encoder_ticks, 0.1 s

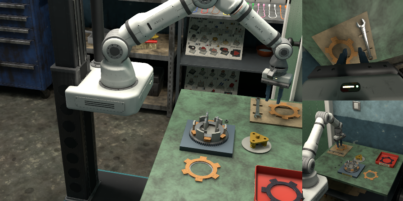R joints -8 51 78 0 51 -66, 697 89 72, -1 -1 -100, -96 27 1, 35. Torso joints 509. Base. Camera 555 -1464 890, -20 85 -49, 97 24 1
1956,2629,2939,2043,2630,1299,35,509,0,0,2048

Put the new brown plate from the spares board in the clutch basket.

1935,2650,2929,2043,2618,1291,35,509,0,0,2048
